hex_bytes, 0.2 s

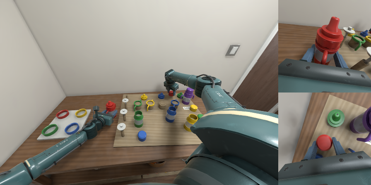R 285 460 679, 29 93 23, 61 1 -80, 48. L -193 470 464, 22 30 93, 97 1 -24, 56. Base. Head -35 34. Camera 1335, 0 56 83, 100 0 0

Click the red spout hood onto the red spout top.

75D7B26028008008009B7800800800800800800929800800800800800
